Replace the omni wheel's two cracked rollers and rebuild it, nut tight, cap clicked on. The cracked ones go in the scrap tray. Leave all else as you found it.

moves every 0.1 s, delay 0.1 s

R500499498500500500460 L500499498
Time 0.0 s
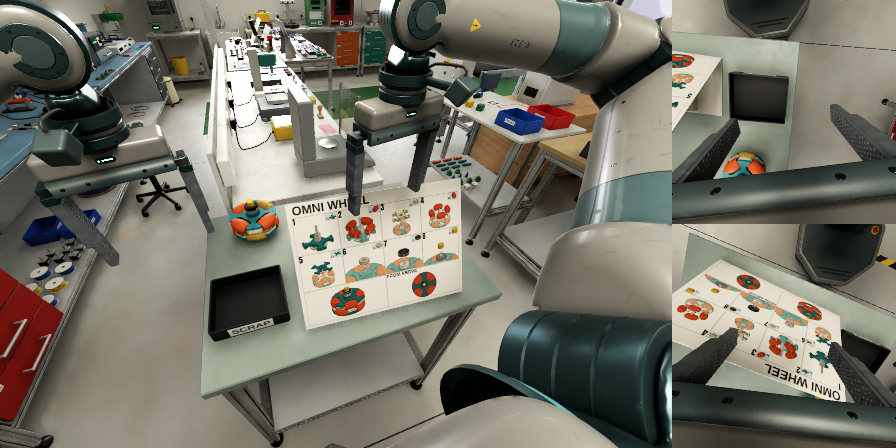C542 R522573344500600500414500449128e606520345 L430577320500600500414500448128e367521264 E469542

R501489501500508500460 L496496492
R504474505500520500460 L489491483
R510463515500533500477 L480489471
R519462525500542500500e509491490 L473492460
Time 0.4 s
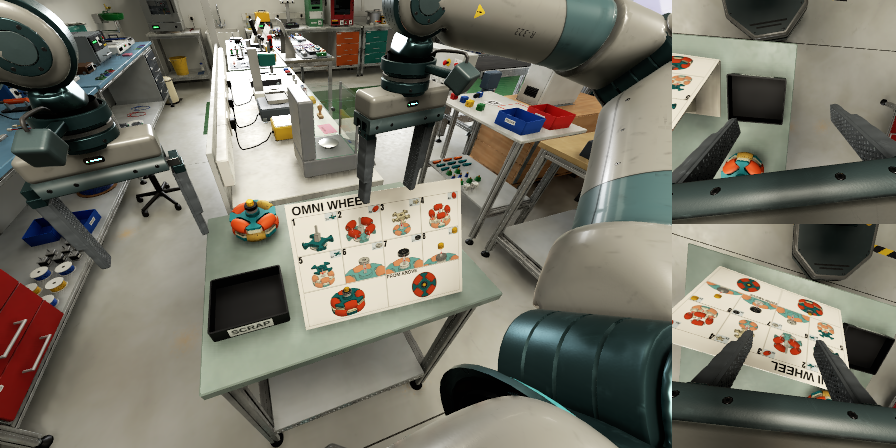C543 R523568345500600500408500461073e606519344 L428576317500600500414500448128e366521261 E469542

R527471537500546500500e513499490 L468496453
R533483545501548499500e515504491 L467499451
R535496549501548499500e513510494 L467501451
R536505550501549499500e513513495 L467504451
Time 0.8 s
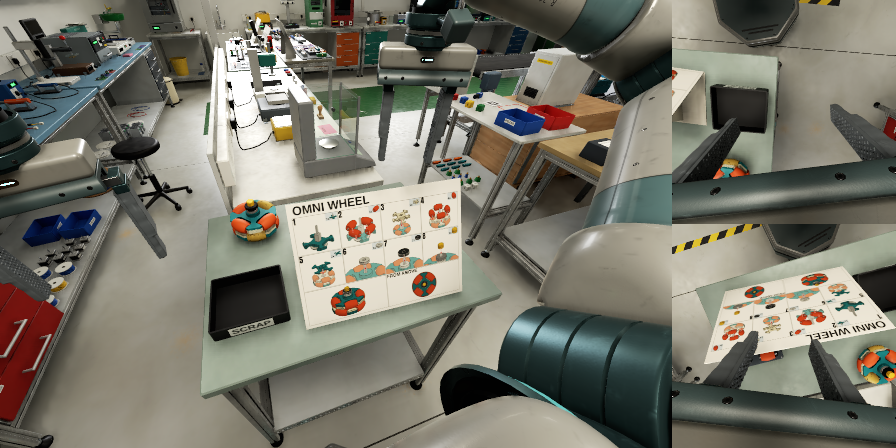C542 R534559361500600499403500523072e612519341 L416575299500600501414500448128e354522243 E469542

R535514549501549499500e512514496 L470506456
R534520548501549499500 L475507463
R533525546501548499500 L483505474
R532530545501548499500 L491503486
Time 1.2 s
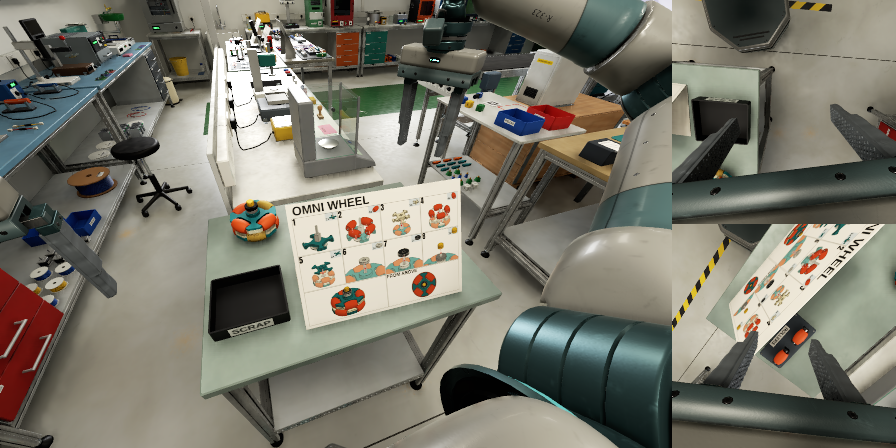C542 R545564377500600499428500569072e615523339 L407577287500600501414500448128e348525230 E469542

R530535543501548499500
R529539541501548499500e505515500
R527543538501548499500e503513501 L500500499500500500500
R525545535501548499500e502511501 L500499498
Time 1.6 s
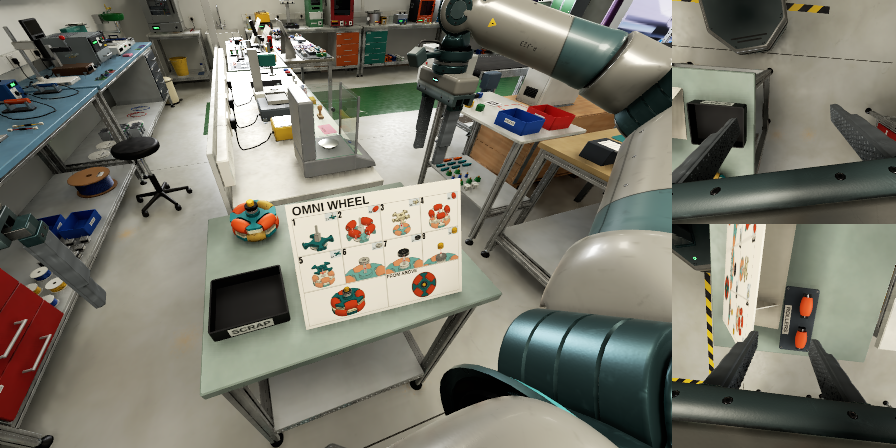C542 R555576392500600499478501598072e618529339 L406578285500600500414500449128e346526227 E469542

R522548531501549499500
R520551528502549499500
R518554525502548499500
R516556522502548500500
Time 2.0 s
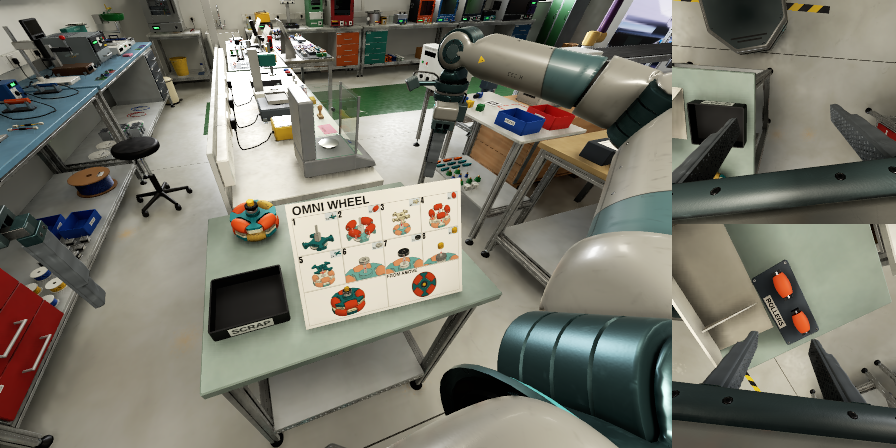C542 R563593403500600499537501593072e618534340 L406577285500600500414500449128e346526227 E469542

R514558518501548500500
R511559515501548500500e495514507
R508561511501543500500e493512508
R505561508501535499500e493517508
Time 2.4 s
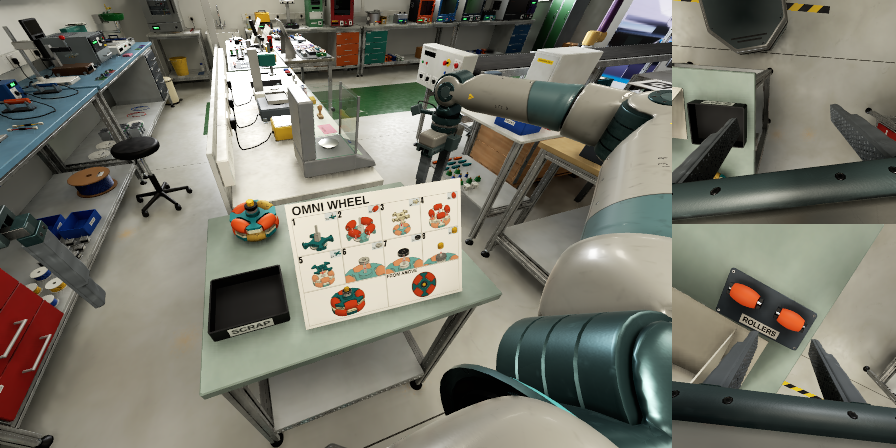C542 R568616411500600499586501551072e617540342 L406577285500600500414500449128e346526226 E469542

R503555504501524500500
R502545502
R501529500
R500514499
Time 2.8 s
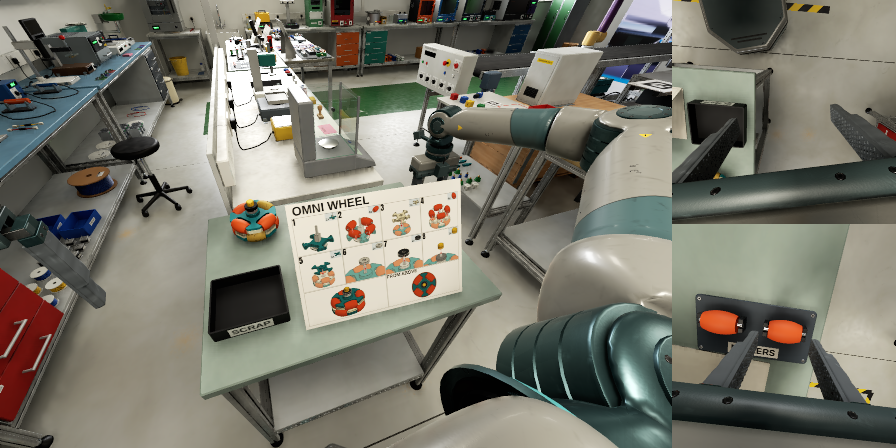C542 R569634412500600499595501531072e616546344 L406578285500600500414500449128e346526226 E469542

hold
hold
hold
hold
hold
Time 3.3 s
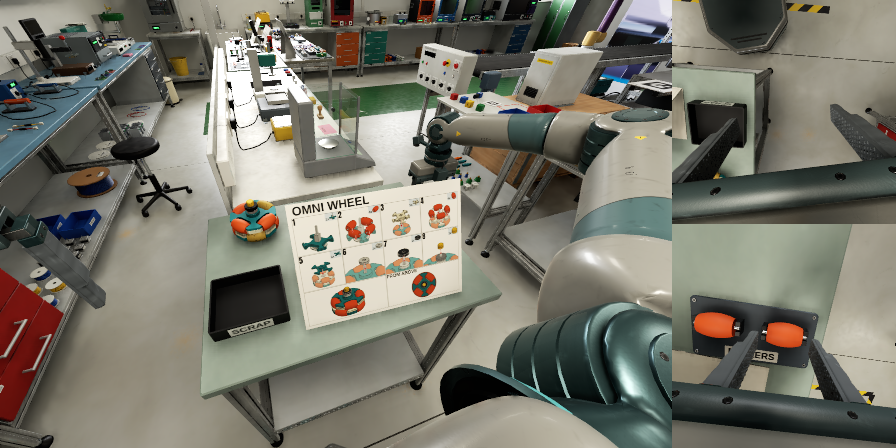C542 R569635412500600500595501532072e616546344 L406578285500600500414500449128e346526226 E469542

R500498498
R499497497 L499499497
R499497497
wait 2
R500500498
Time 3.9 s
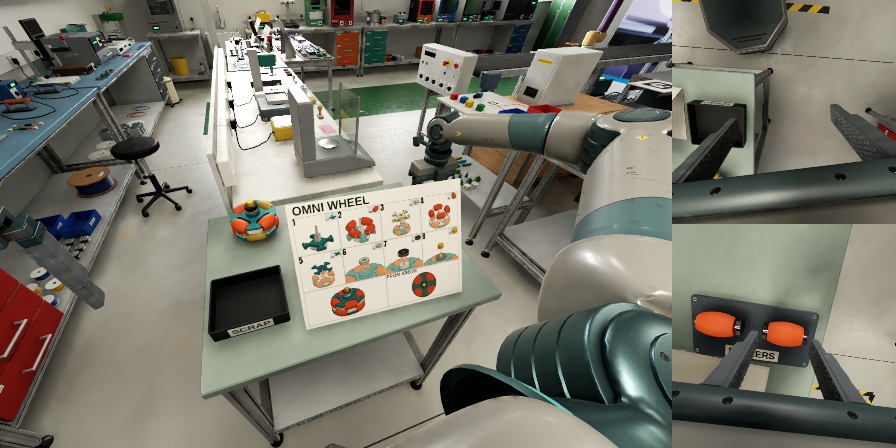C542 R569635412500600500595501532072e616546344 L406577285500600500414500449128e346526226 E469542

R501509498
R501519497
R501523497
R500519498
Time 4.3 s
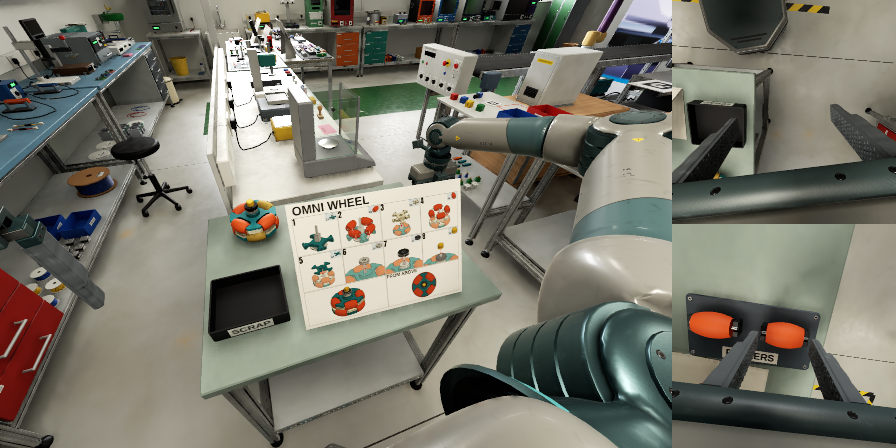C542 R569639412500600499595501532072e616547344 L406577285500600500414500449128e346526226 E469542

R500511499
hold
hold
hold
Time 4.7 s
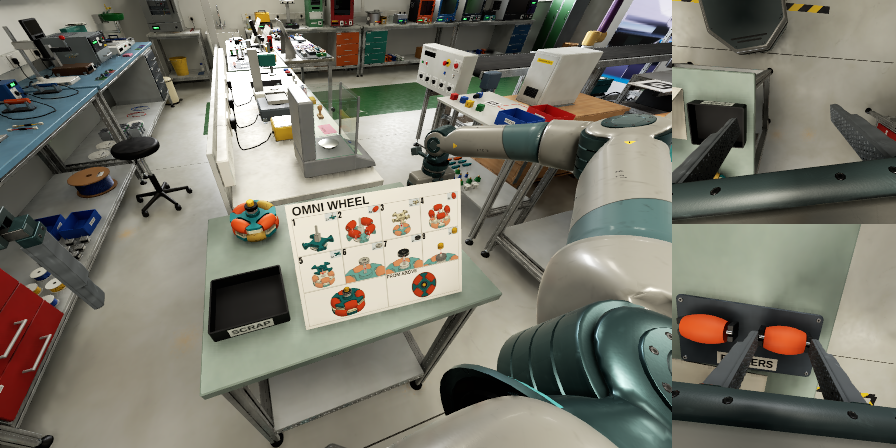C542 R569643412500600499595501532072e615549345 L406577285500600500414500449128e346526226 E469542

R500499499501500499460
R500499499501500499460
R500499498500500500460
R500499498500500500490
R500499498500500500490
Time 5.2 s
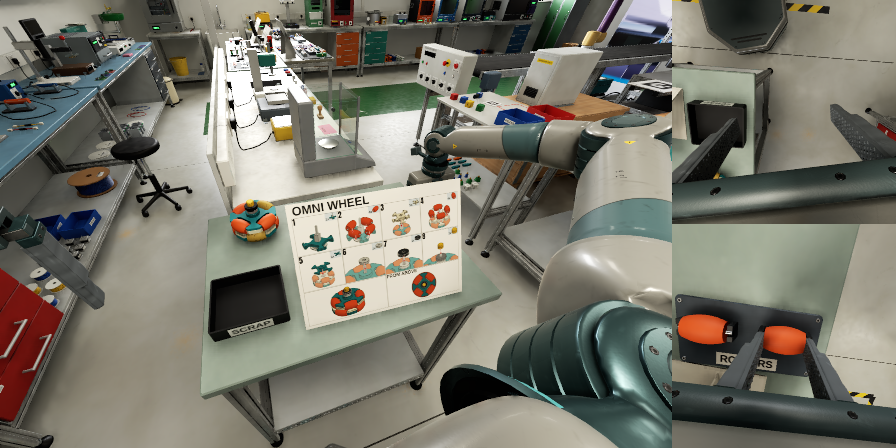C542 R569643412500600500595500532055e615549344 L406577285500600500414500449128e346526226 E469542

R500499499500500500490
hold
hold
hold
hold
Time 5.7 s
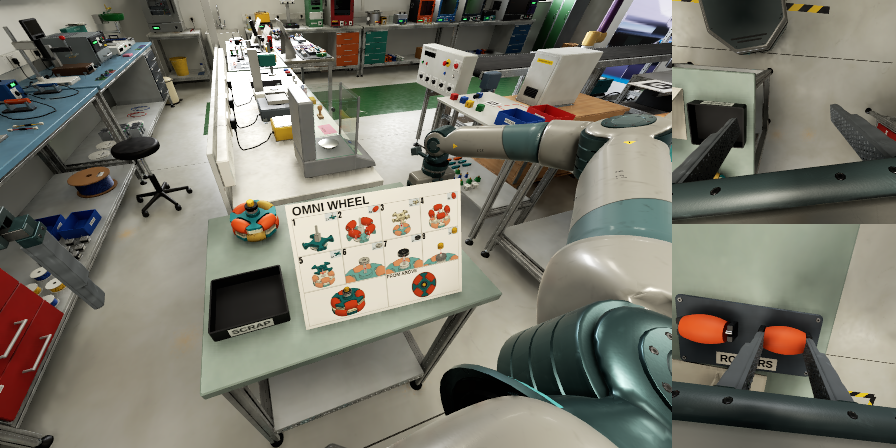C542 R569643412500600500595500532055e615549345 L406578285500600500414500449128e346526226 E469542

hold
R500488498
R499478499
R495469499
R488468500
R470472503
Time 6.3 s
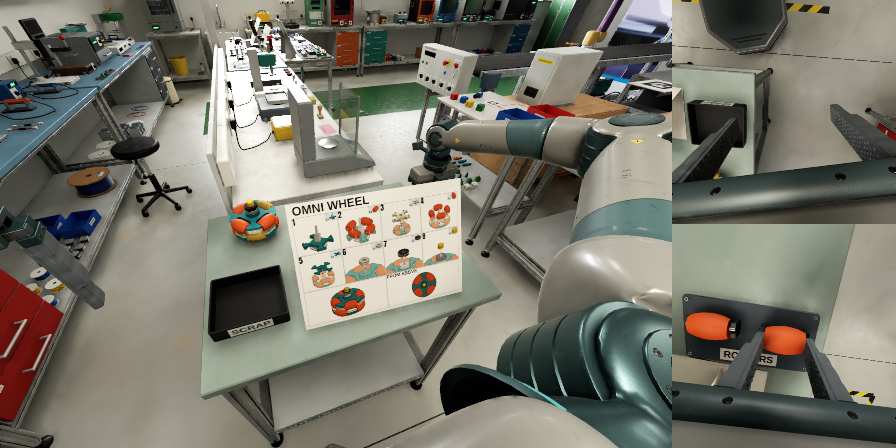C542 R569636412500600500595500532055e616547344 L406577285500600500414500449128e346526226 E469542

R453479506e468485522
R440487509
R435493510
R433497510
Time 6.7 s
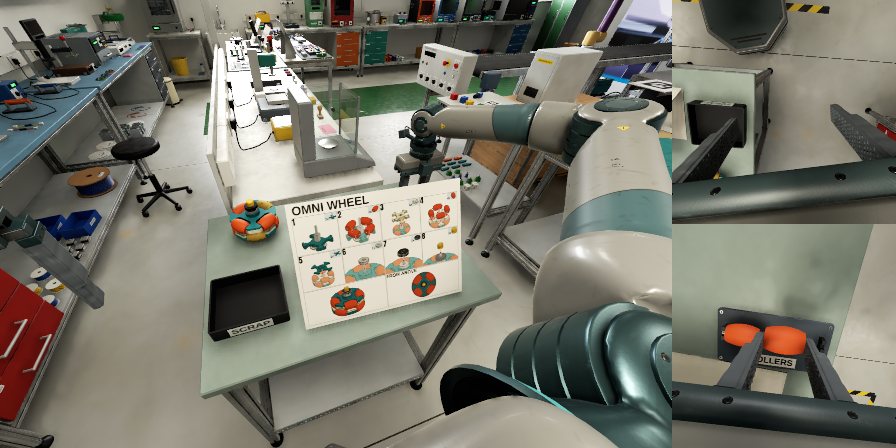C542 R555630414500600500595500532055e608543349 L405577285500600500414500449128e346526226 E469542

R433500509
R434503509
R434505509
R434507509
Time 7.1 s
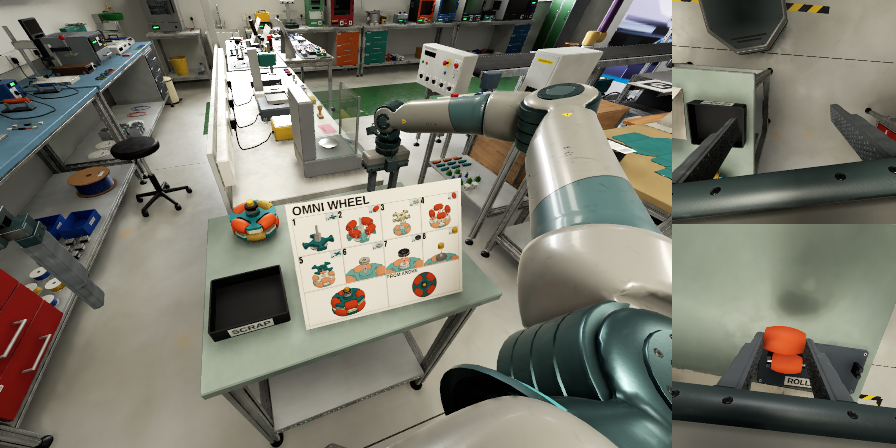C542 R532630418500600499595500532055e590542358 L406577284500600500414500449128e346526226 E469542

R434510509e437506518
R435513509e434510516
R438516509e435513512
R447520508
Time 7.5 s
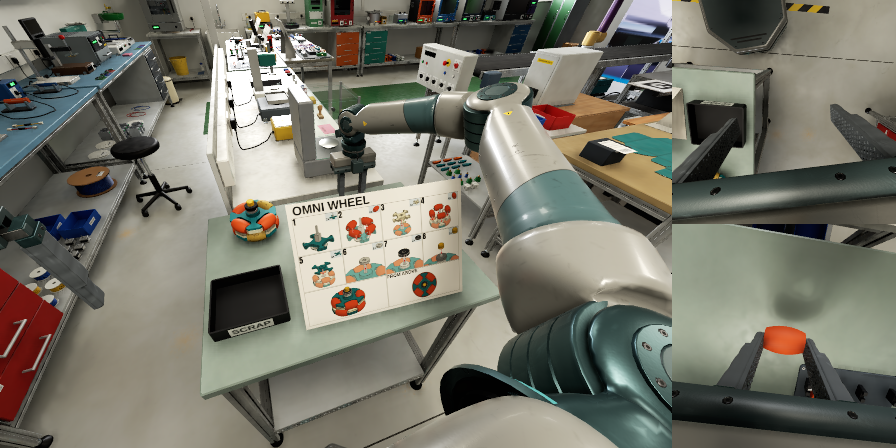C542 R506635422500600499595500532055e563545366 L406577284500600500414500449128e346526226 E469542

R459523506
R475522503
R489517501
R498509499
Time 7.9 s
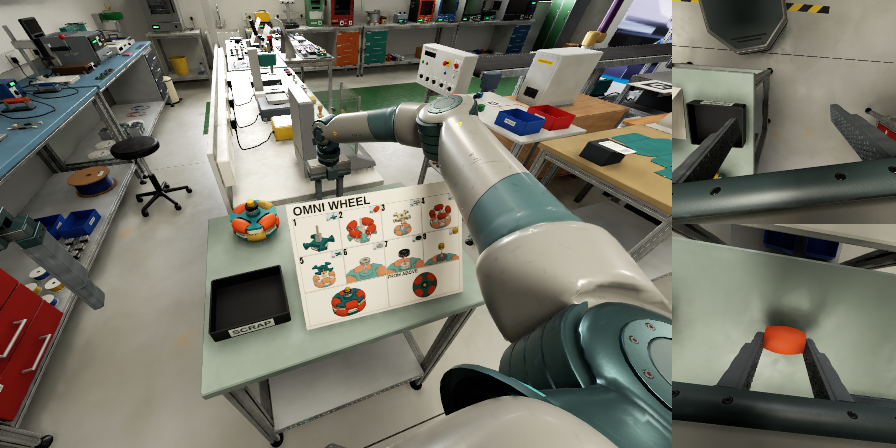C542 R493642424500600499595500532055e552550367 L406578284500600500414500449128e347526226 E469542

hold
hold
R500499499
hold
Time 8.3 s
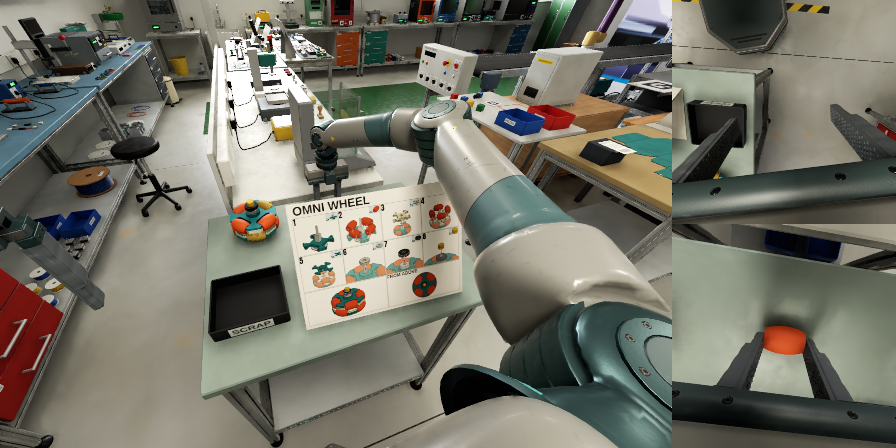C542 R492645424500600500595500532055e551551367 L406577284500600500414500449128e346526226 E469542

R500499499500500500517
hold
hold
hold
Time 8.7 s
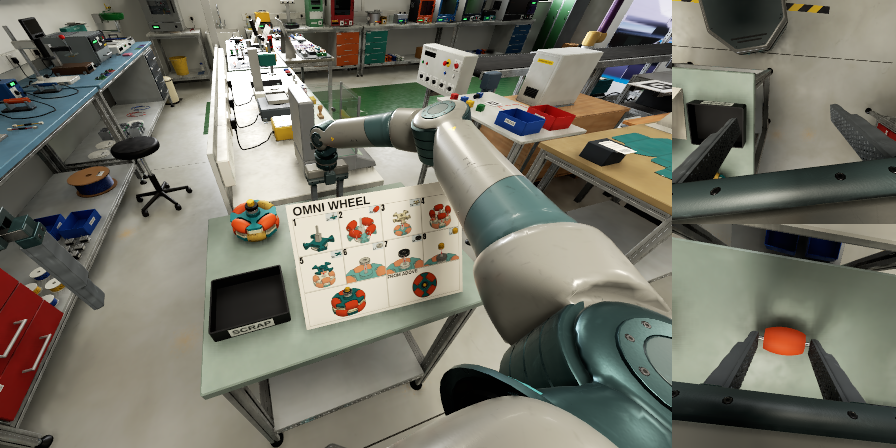C542 R492645424500600500595500532072e551551367 L406578284500600500414500449128e346526226 E469542

R501496499
R505485497
R512473494
R529471487
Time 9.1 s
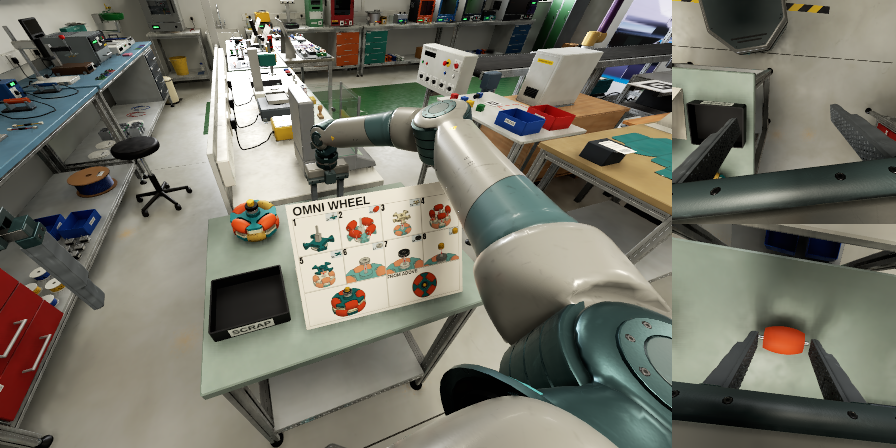C542 R493643424500600500595500532072e554549367 L406578284500600500414500449128e347526226 E469542

R547478480
R559488475
R563494474
R563498473e561495483
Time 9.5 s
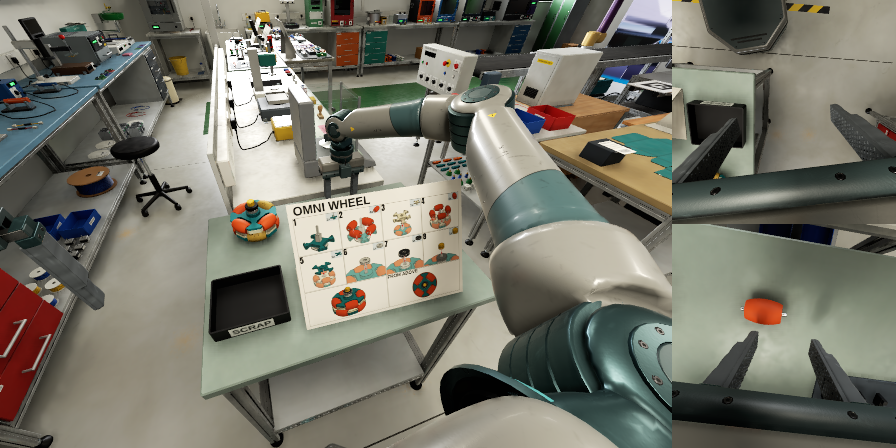C542 R506636418500600501595500532072e569544365 L406578284500600500414500449128e346526226 E469542

R563500473e559497480
R562502473e556500478
R559503474e552504477
R550504478e541505480
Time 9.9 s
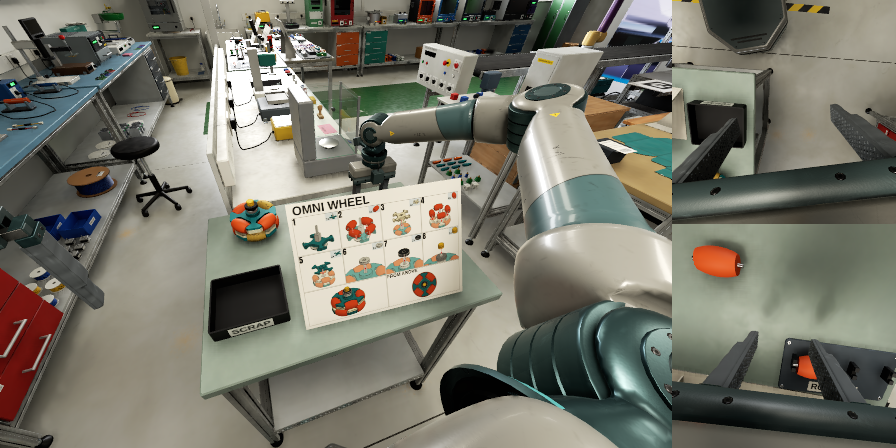C542 R531636408500600500595500532072e597543356 L406577284500600500414500449128e346526226 E469542

R538505483
R521504490
R508501495
hold
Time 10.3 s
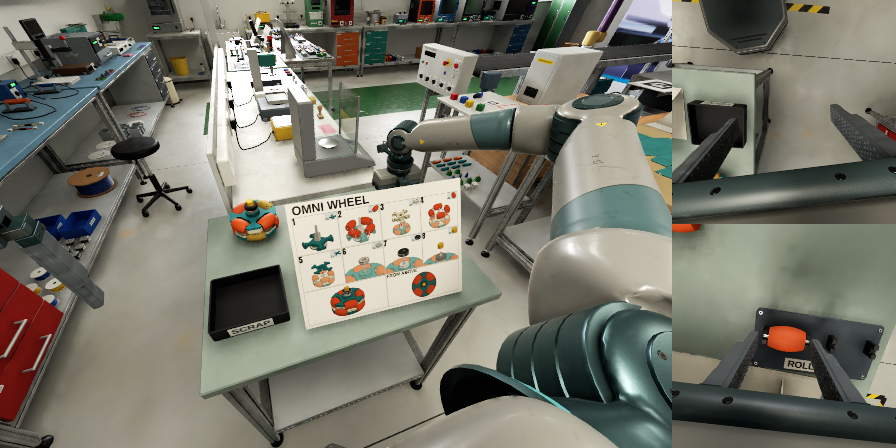C542 R543638404500600500595500532072e605544351 L406577285500600500414500449128e346526226 E469542

hold
hold
R501505498
R501511498
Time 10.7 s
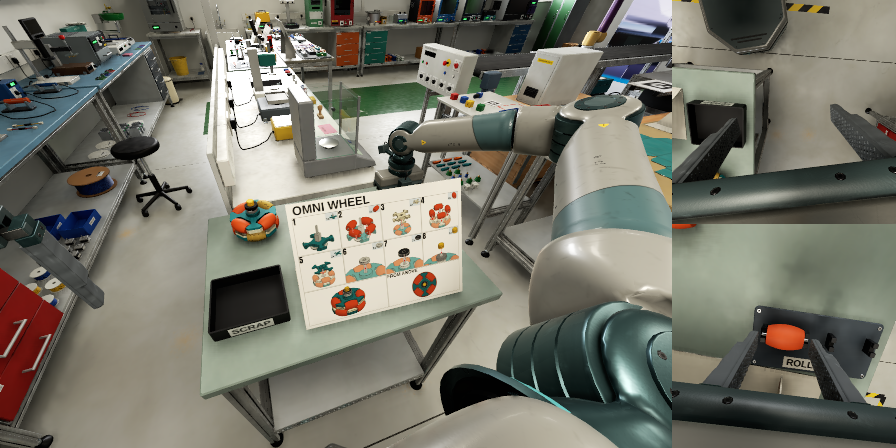C542 R543638403500600500595500532072e605544351 L406577285500600500414500449128e346526226 E469542

R501514498
R500512498
R500507498
hold
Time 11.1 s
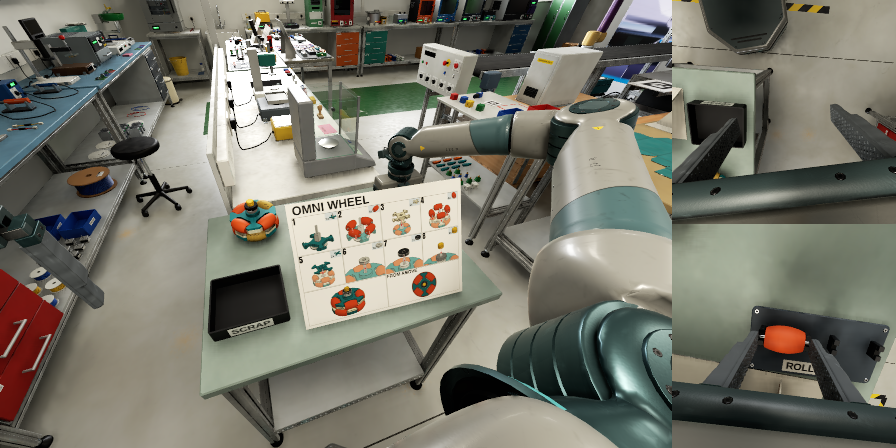C542 R543642403500600500595500532072e605546351 L406577285500600500414500449128e346526226 E469542

hold
hold
R500499499500499500460
R500499499500499500460
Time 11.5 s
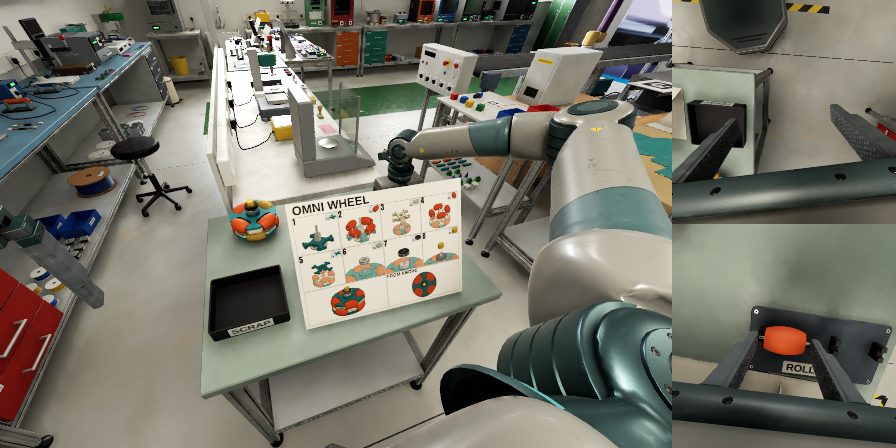C542 R543643403500600500595500532072e605546352 L406577285500600500414500449128e346526226 E469542

R500499499500500500460
R500499499501500500490
R500499499501500500490
R500499499500500500490
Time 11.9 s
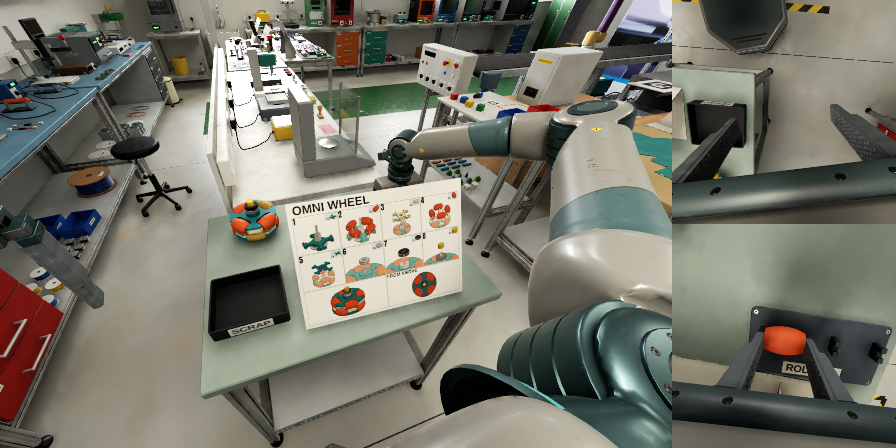C542 R543643403500600500595500532055e605546351 L406577285500600500414500449128e346526226 E469542

hold
hold
hold
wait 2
R500488498
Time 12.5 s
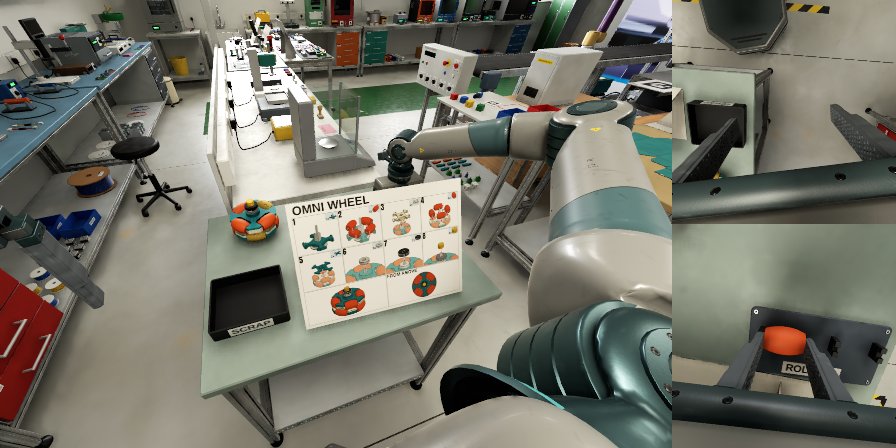C542 R543643403500600500595500532055e605546352 L406577285500600500414500449128e346526226 E469542

R499478498
R493472497
R484474494
R466481488
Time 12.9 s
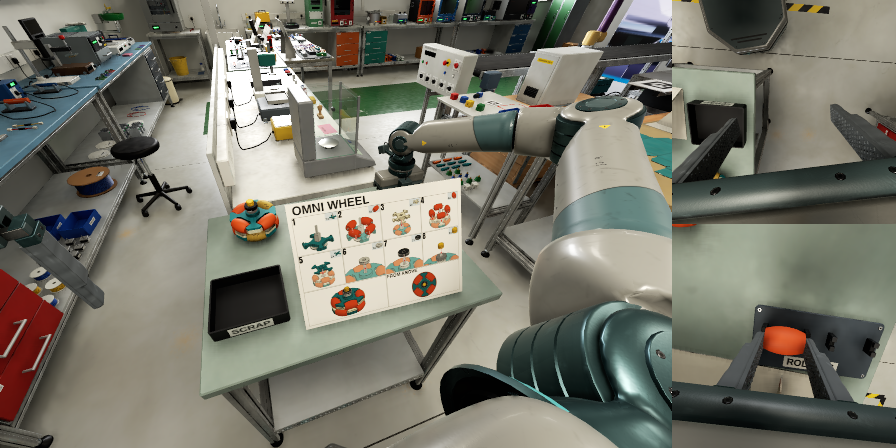C542 R542637403500600500595500532055e606544351 L406577285500600500414500449128e346526226 E469542

R450487483e469487516
R439493479
R436495478
R436497477
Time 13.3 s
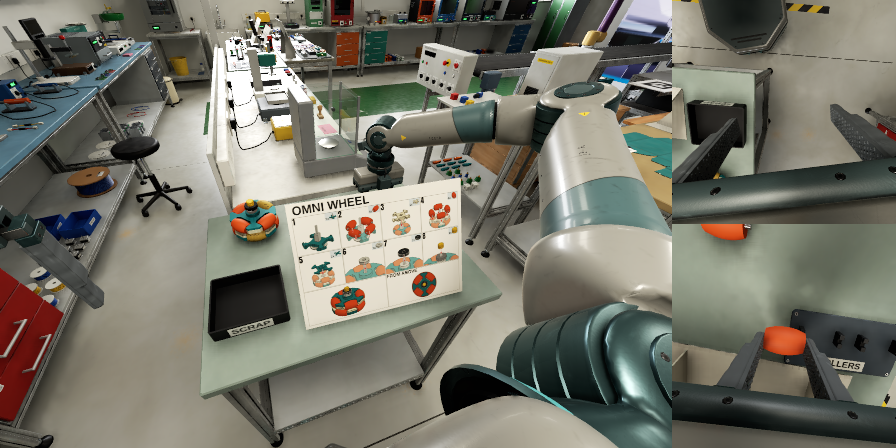C542 R522633396500600500595500532055e594540357 L406577285500600500414500449128e346526226 E469542

R436498477
R435499477e448495517
R435500478e443496516
R435501478e443495513
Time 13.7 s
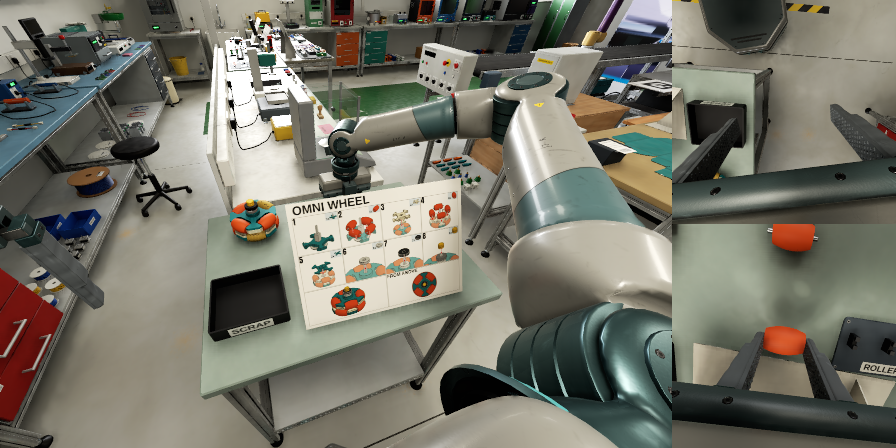C542 R499632389500600500595500532055e576538363 L406577284500600500414500449128e346526226 E469542

R436501478
R436501478
R436501478
R436502478
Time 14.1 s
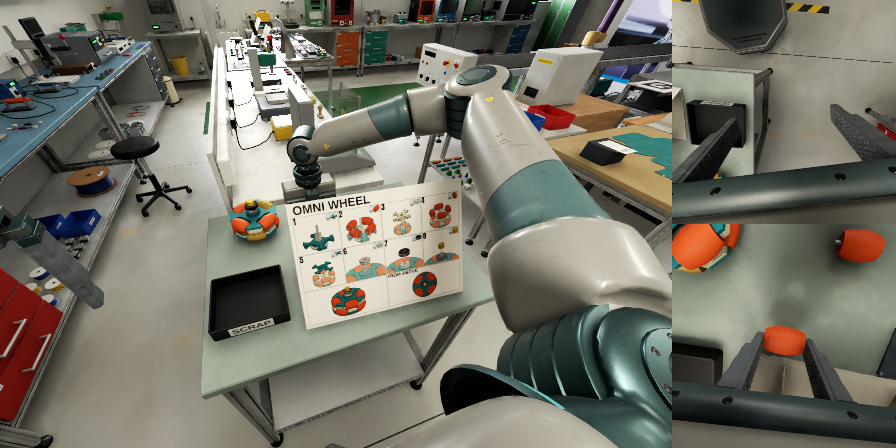C542 R477633381500600499595500532055e556537366 L406577284500600500414500449128e347526226 E469542

R436503478
R436503478e437505497
R436504477e435504493
R437505478e435507490
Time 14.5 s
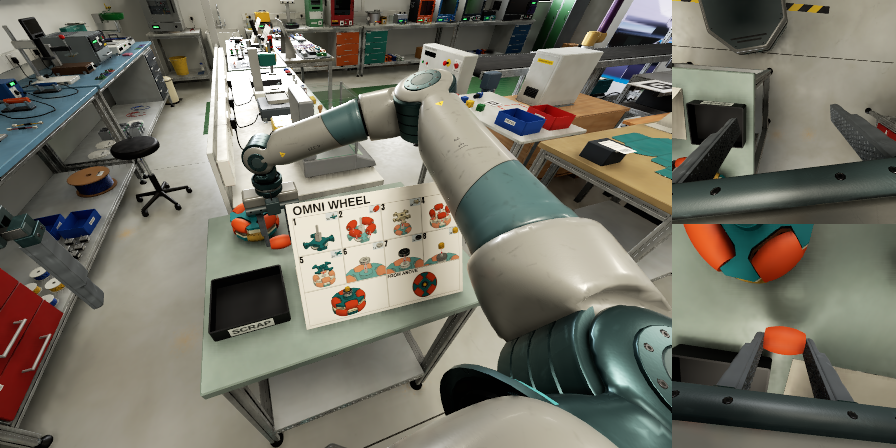C542 R457635375501600499595500532055e539539366 L406577284500600500414500449128e347526226 E469542

R437506478e436511487
R437507479e437515484
R439510479
R446513481
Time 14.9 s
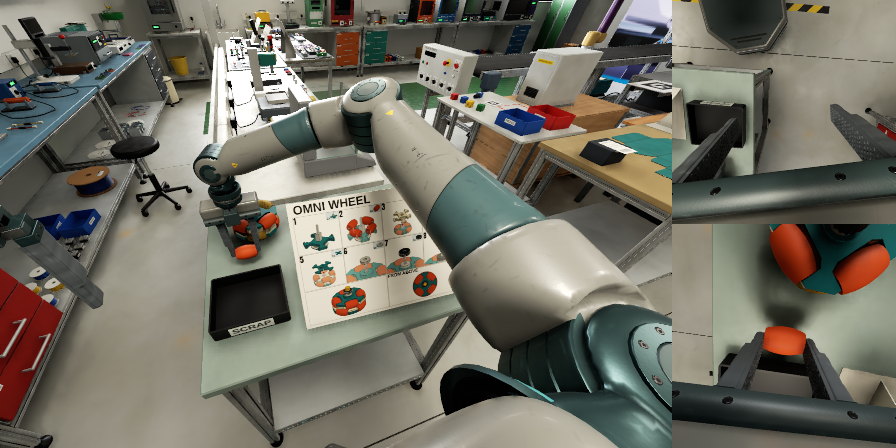C542 R432638366501600499595499532055e512542360 L406577284500600500414500449128e347526226 E469542

R456514485
R473515490
R488513496
R498509499
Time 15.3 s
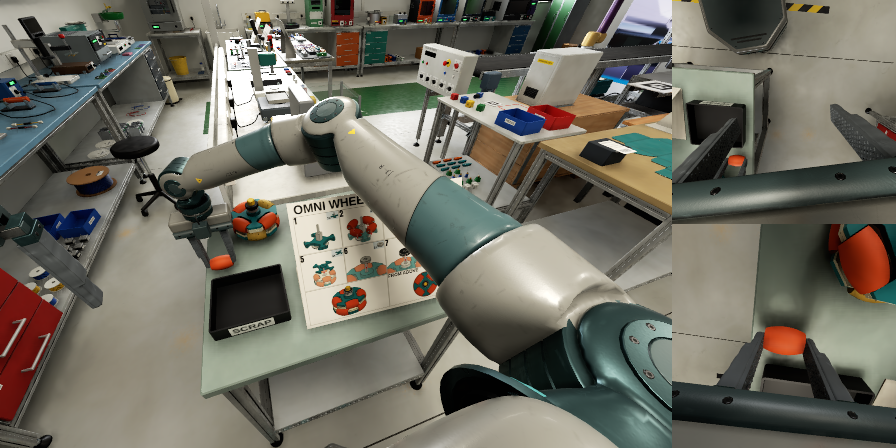C542 R420643362501600500595500532055e500548355 L406577284500600500414500449128e347526226 E469542

hold
hold
hold
hold
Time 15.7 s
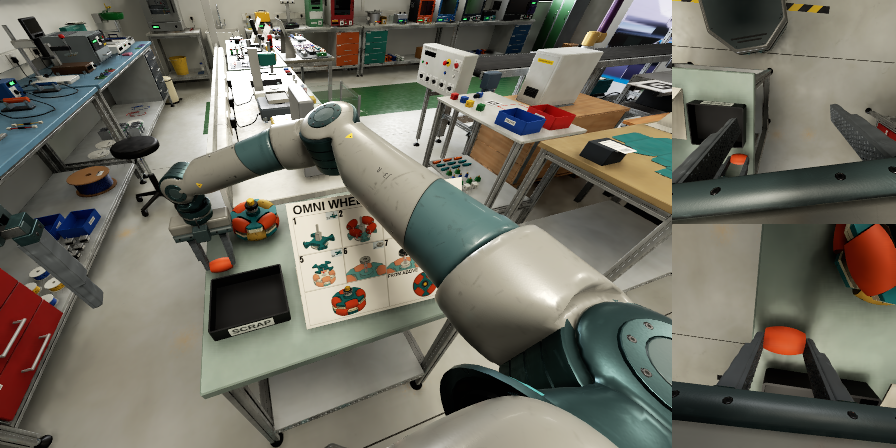C542 R419644362500600500595500532055e500549355 L406577284500600500414500449128e347526226 E469542

hold
hold
R503499500
R504499500
hold
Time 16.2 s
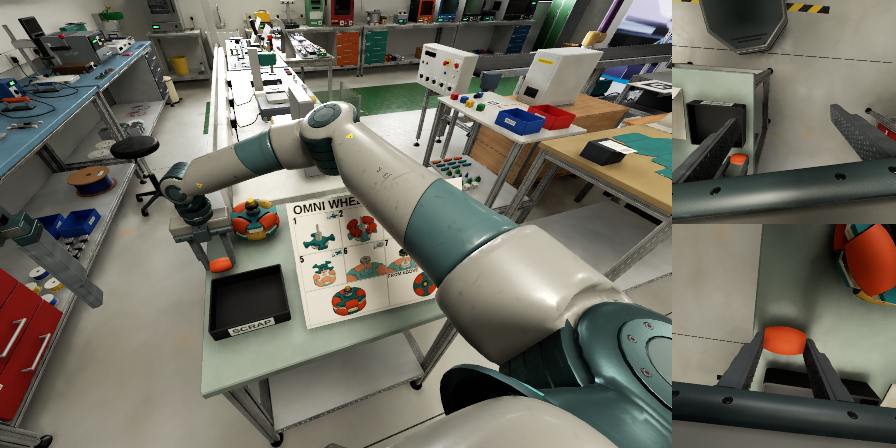C542 R419644362500600500595500532055e500549355 L406577284500600500414500449128e347526226 E469542

R502498500
hold
hold
R501499499500501500517
hold
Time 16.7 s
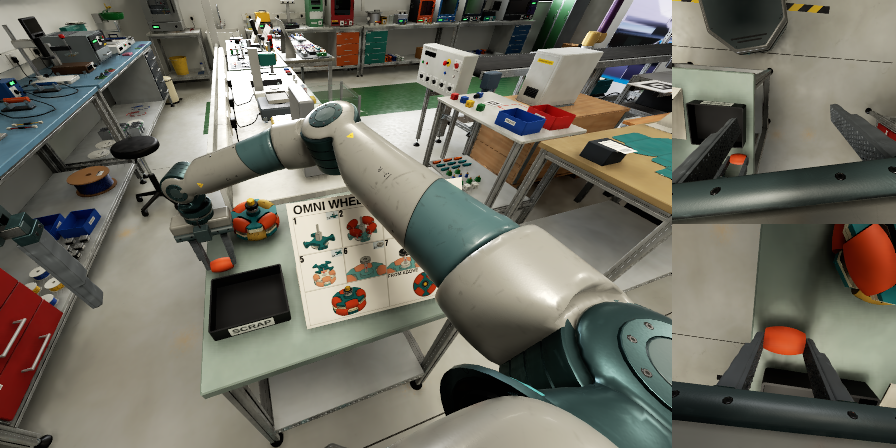C542 R420644362500600500595500532055e500548355 L406577284500600500414500449128e347526226 E469542

hold
hold
R502497500500499500500
R502484500500496500500
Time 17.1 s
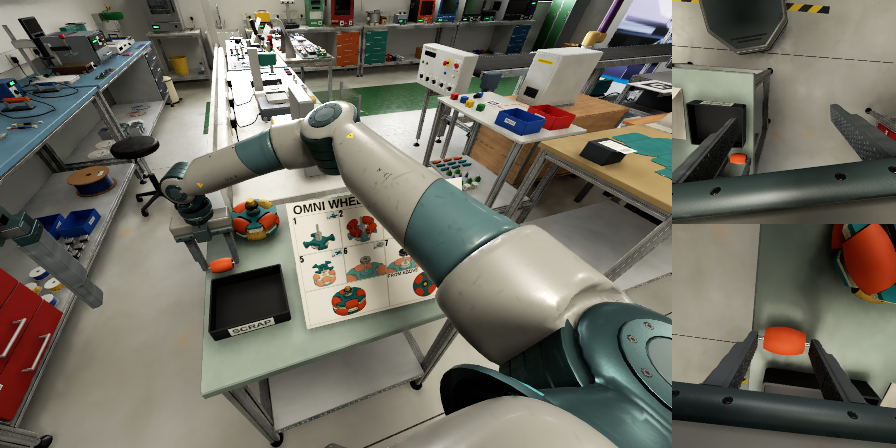C542 R420644362500600500595500531072e500548355 L406577284500600500414500449128e347526226 E469542

R503467499500492500483
R506449498500483500500
R511439496500473500500
R519435494500466500500
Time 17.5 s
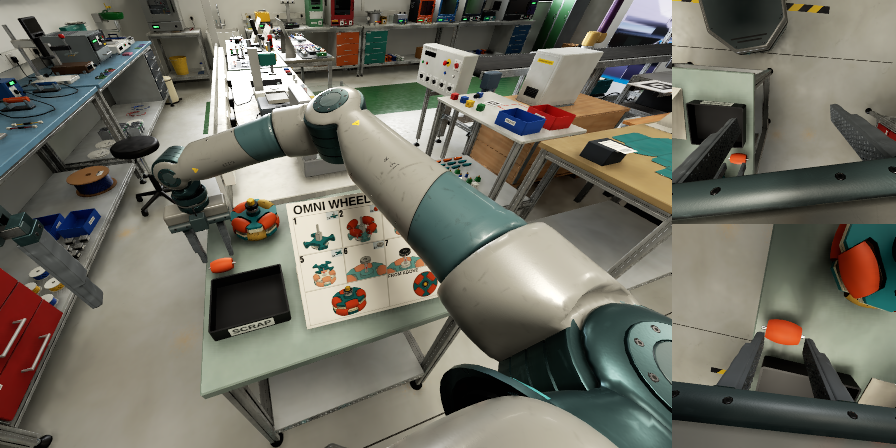C542 R421629362500600500588500548055e504540356 L406577284500600500414500449128e347526226 E469542

R525436490500464500500
R533440488500464500500
R537443486500463500500
R542447485499463500500
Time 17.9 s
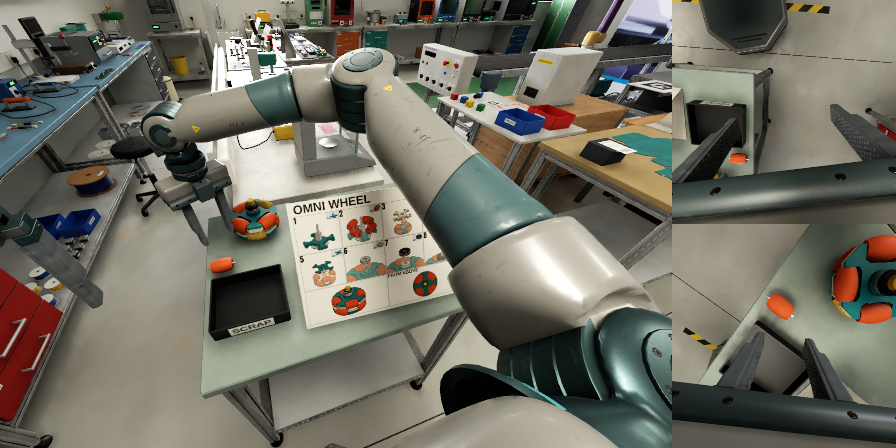C542 R431608358500600501558500581055e516527359 L406577284500600500414500449128e347526226 E469542

R546450483499463499500e542473505
R550453482499463499500
R552456481499463499500
R554460480499463499500
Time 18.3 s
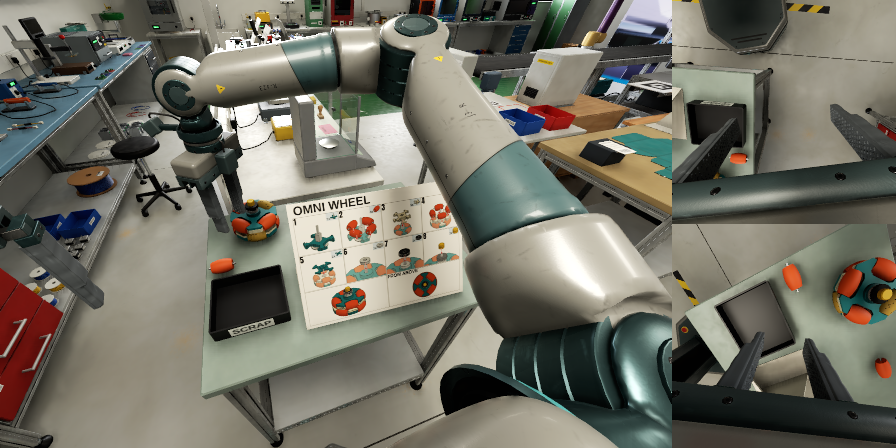C542 R447592353499600501516499599055e532519360 L406577284500600500414500449128e347526226 E469542

R556463479499464499500
R558466478499464499500
R559469478500464499500
R561473477499464499500e550495496
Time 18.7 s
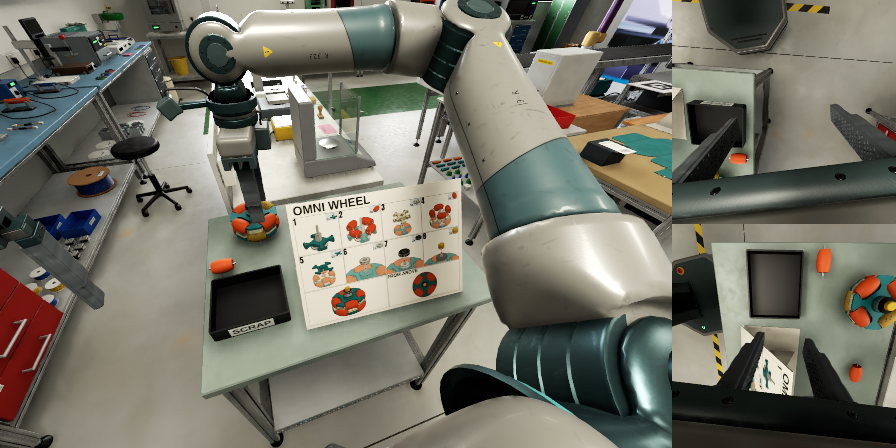C542 R464581346499600501477499597055e546516361 L406577284500600500414500449128e347526226 E469542

R561477477499466499500
R555488479499476499500
R545498483
R528503489
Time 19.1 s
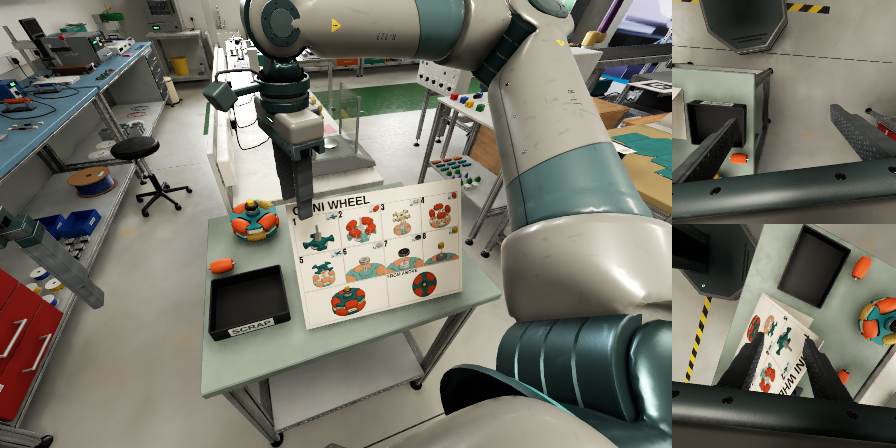C542 R484574339499600501444499583055e565514359 L406577285500600500414500449128e346526226 E469542

hold
hold
R501500499
hold
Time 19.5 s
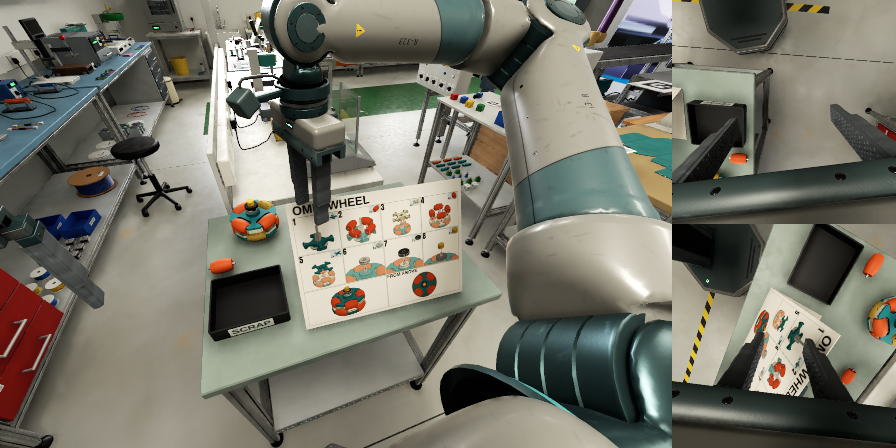C542 R489575337500600500443500582055e571516358 L406577285500600500414500449128e346526226 E469542

hold
Le502489496
Le504478491
Le507470489
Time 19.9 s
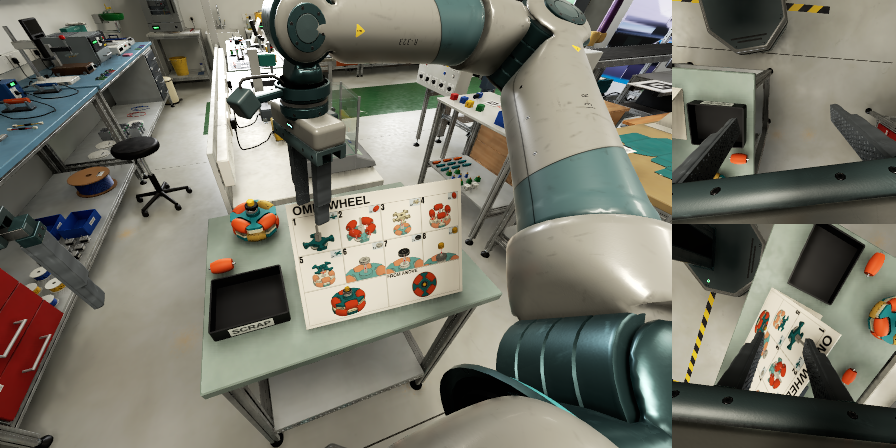C542 R489575337500600500443500582055e571516358 L406577285500600500414500449128e347523225 E469542

Le508469489
Le509469489
Le510469490
L501499499e511470490
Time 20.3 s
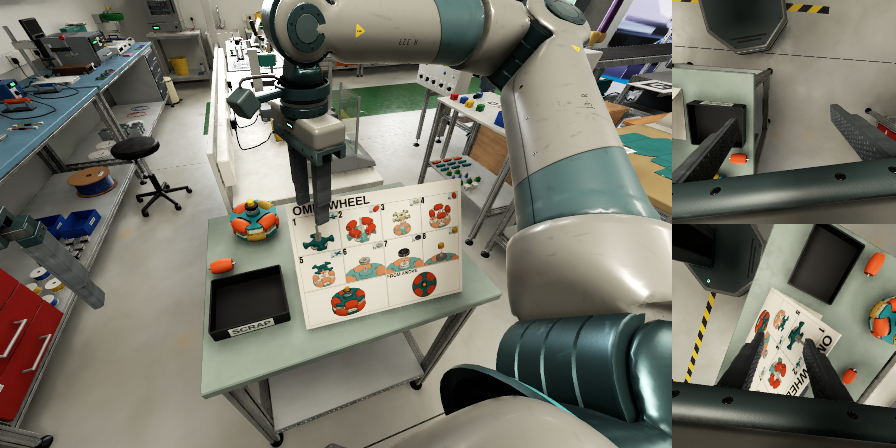C542 R489575337500600500443500582055e571516359 L406577285500600500414500449128e350512221 E469542

Le513469491
Le514469492
Le515469493
Le516470494
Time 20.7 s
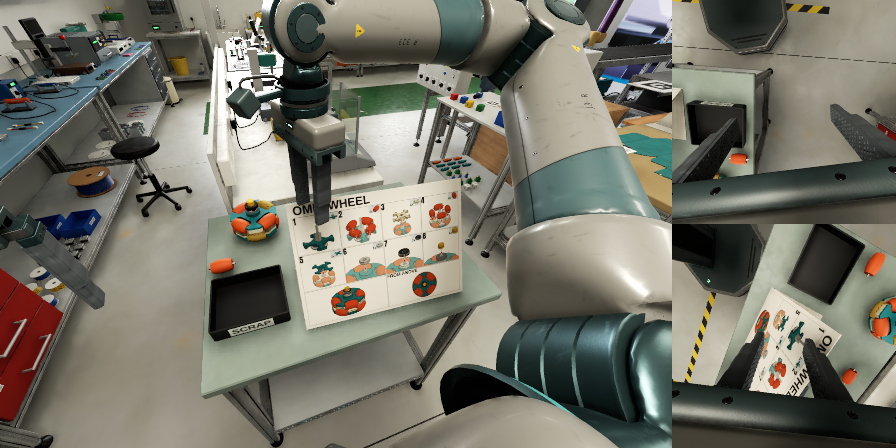C542 R489575337500600500443500582055e571516359 L406578285500600500414500449128e355501217 E469542

hold
hold
R500499499
hold
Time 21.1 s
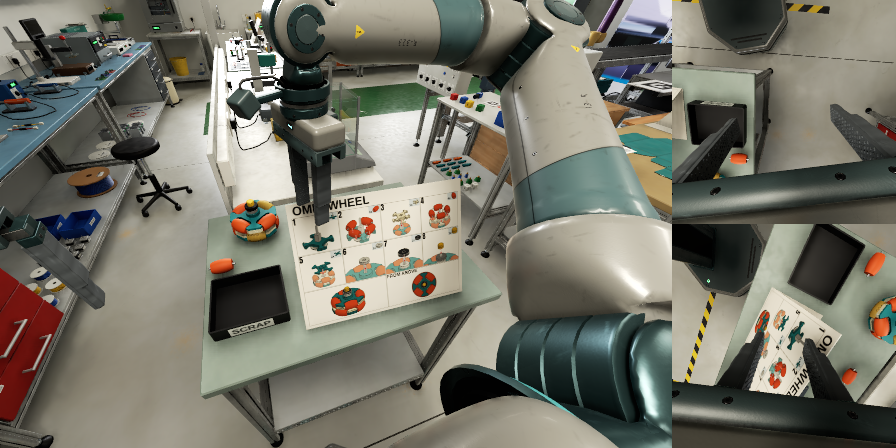C542 R489575337500600500443500582055e570516359 L406578285500600500414500449128e357496216 E469542

hold
hold
hold
B500504496
B499513489
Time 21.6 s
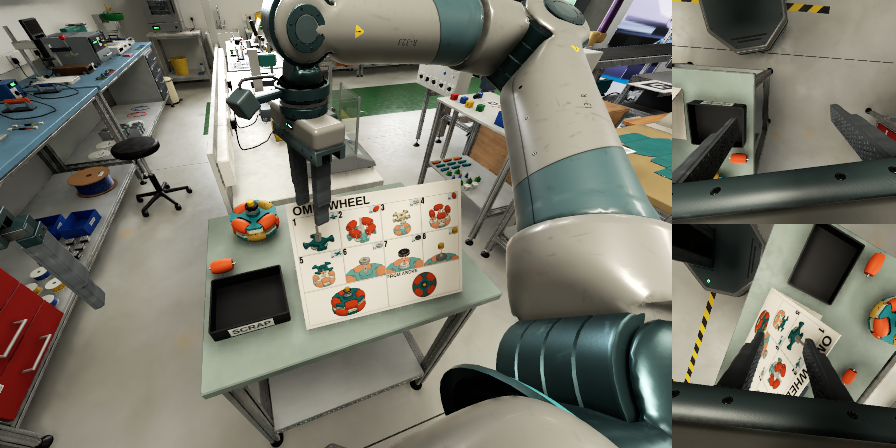C542 R489575337500600500443500582055e571516359 L406578285500600500414500449128e357496216 E469542

B499525479
B499537469
B499547461
B498555454
